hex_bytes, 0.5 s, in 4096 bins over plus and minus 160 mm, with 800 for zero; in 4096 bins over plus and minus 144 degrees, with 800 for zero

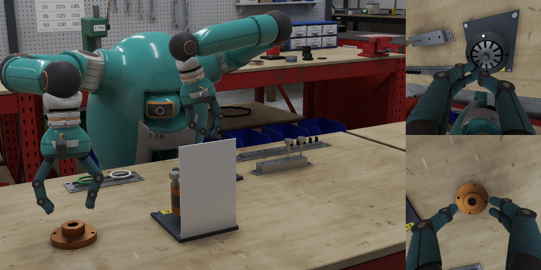R -261 383 963, 2 99 -15, -98 -1 -20, 58, tips 0 -38 145, 12 37 146, -12 37 146. L 10 350 1355, 25 96 14, -93 28 -25, 0, tips 0 5 144, 12 -5 146, -12 -2 145. Base. Camera 1320, 0 26 97, 100 2 0

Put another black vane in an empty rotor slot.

8008008008008008008AA80080080080080080080080080080A81488180680A7F2FFF80080680C800811802800800800800800800
